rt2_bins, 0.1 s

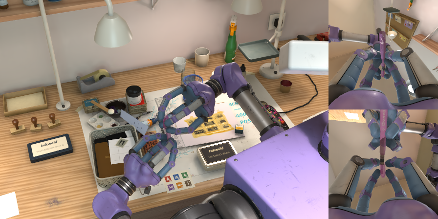R 580 2 1044, -15 97 -17, -71 1 70, 28, tips 0 -25 179, 21 0 178, 0 23 178, -22 0 178. L 580 0 965, 27 -92 29, 71 -2 -71, 10, tips 0 18 177, 18 -2 177, 6 -12 174, -10 6 173. Camera -270 502 1946, 66 -38 -65, -51 -86 -1

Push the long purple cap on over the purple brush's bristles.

0 128 128 128 128 128 128 219 128 128 128 128 128 128 128 126 128 127 128 128 128 128 128 128 128 128 255 128 128 128 128 128 128 128 128 128 128 128 128
